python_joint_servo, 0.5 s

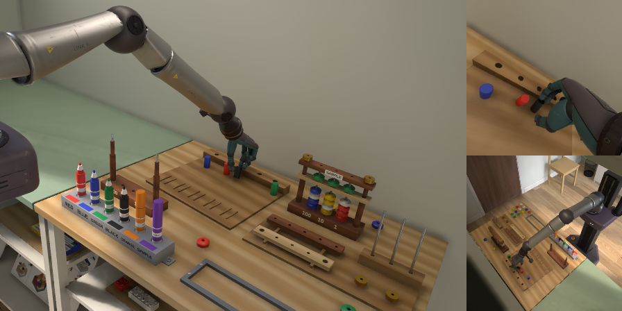R joints -3 80 -22 50 45 19 -26, 782 -78 58, -3 -1 -100, 99 -14 -3, 34, tips 15 22 124, 24 71 126, 6 71 125, -10 40 66, -21 39 59. Torso joints 762. Base. Camera -162 -701 616, 75 51 -42, 60 -79 11
arm.servo_j([-0.046, 1.399, -0.391, 0.879, 0.787, 0.335, -0.453])
arm.gripper.move(0.034)
arm.move_thumb(0.015, 0.022, 0.124)
arm.move_index(0.024, 0.071, 0.126)
arm.move_middle(0.006, 0.071, 0.125)
arm.move_ring(-0.010, 0.040, 0.066)
arm.move_little(-0.021, 0.039, 0.059)
torso.move(0.762)
base.move(0.000, 0.000, 0.000)

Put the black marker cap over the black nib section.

arm.servo_j([-0.215, 1.522, -0.773, 0.798, 0.779, 0.458, 0.165])
arm.gripper.move(0.033)
arm.move_index(0.023, 0.070, 0.126)
arm.move_little(-0.022, 0.040, 0.059)
